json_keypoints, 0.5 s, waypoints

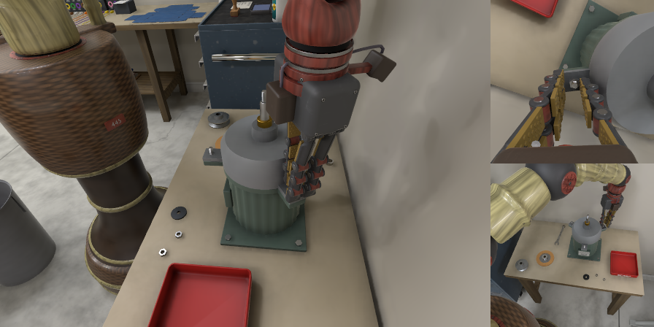R 777 -51 908, -7 5 -100, -80 60 8, 20. Camera 881 -316 1191, -45 60 -66, 83 55 -6
{"arm": {"points": [785.0, -56.9, 1027.2, 793.1, -62.8, 905.9, 761.0, -38.8, 909.2]}}

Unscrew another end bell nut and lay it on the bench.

{"arm": {"points": [782.2, -54.2, 1019.2, 775.6, -63.0, 898.8, 773.5, -34.0, 900.3]}}
